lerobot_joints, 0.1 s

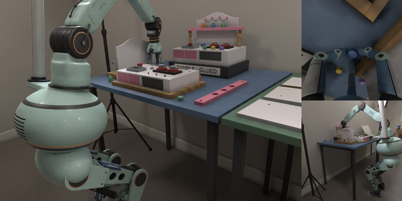R joints -13 34 86 -3 49 -77, 526 121 790, 0 0 -100, -2 100 0, 39, tips 0 -27 146, 24 14 146, -24 14 147. Torso joints 156. Base. Camera -453 -860 1060, 65 69 -32, 71 -70 -7
{"j1.pos": -12.5, "j2.pos": 33.8, "j3.pos": 86.4, "j4.pos": -3.3, "j5.pos": 48.6, "j6.pos": -76.8, "grip.pos": 27, "thumb_x.pos": 0.0, "thumb_y.pos": -27.0, "thumb_z.pos": 146.3, "index_x.pos": 23.6, "index_y.pos": 13.9, "index_z.pos": 146.2, "middle_x.pos": -24.1, "middle_y.pos": 13.9, "middle_z.pos": 146.6, "t1.pos": 155.8, "forward.pos": 0.0, "left.pos": 0.0, "turn_left.pos": 0.0}

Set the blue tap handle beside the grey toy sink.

{"j1.pos": -12.6, "j2.pos": 34.8, "j3.pos": 86.6, "j4.pos": -3.6, "j5.pos": 47.4, "j6.pos": -76.6, "grip.pos": 27, "thumb_x.pos": 0.0, "thumb_y.pos": -27.7, "thumb_z.pos": 146.3, "index_x.pos": 24.2, "index_y.pos": 13.5, "index_z.pos": 145.7, "middle_x.pos": -24.0, "middle_y.pos": 13.8, "middle_z.pos": 146.6, "t1.pos": 155.8, "forward.pos": 0.0, "left.pos": 0.0, "turn_left.pos": 0.0}
